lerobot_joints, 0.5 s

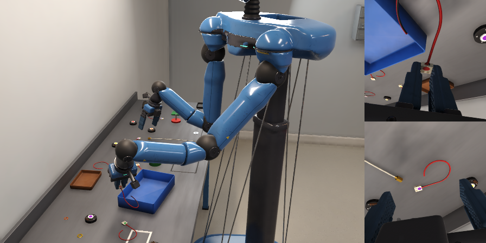R joints 43 -6 133 0 -110 -156, 332 -449 115, 22 -21 -95, 90 41 12, 94. L joints -1 40 66 31 -104 -81, 657 94 135, 0 -50 -87, 100 -1 0, 15. Torso joints 712. Base. Camera 1000 1331 907, -41 -83 -38, -90 44 0
{"right_j1.pos": 42.8, "right_j2.pos": -5.5, "right_j3.pos": 133.4, "right_j4.pos": 0.0, "right_j5.pos": -110.2, "right_j6.pos": -156.3, "right_grip.pos": 100, "left_j1.pos": -1.0, "left_j2.pos": 40.4, "left_j3.pos": 66.1, "left_j4.pos": 31.1, "left_j5.pos": -104.0, "left_j6.pos": -81.2, "left_grip.pos": 16, "t1.pos": 712.3, "forward.pos": 0.0, "left.pos": 0.0, "turn_left.pos": 0.0}

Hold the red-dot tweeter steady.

{"right_j1.pos": 43.2, "right_j2.pos": -4.7, "right_j3.pos": 132.4, "right_j4.pos": -1.4, "right_j5.pos": -110.0, "right_j6.pos": -141.6, "right_grip.pos": 96, "left_j1.pos": -1.0, "left_j2.pos": 40.4, "left_j3.pos": 66.1, "left_j4.pos": 31.1, "left_j5.pos": -104.0, "left_j6.pos": -81.1, "left_grip.pos": 0, "t1.pos": 712.3, "forward.pos": 0.0, "left.pos": 0.0, "turn_left.pos": 0.0}
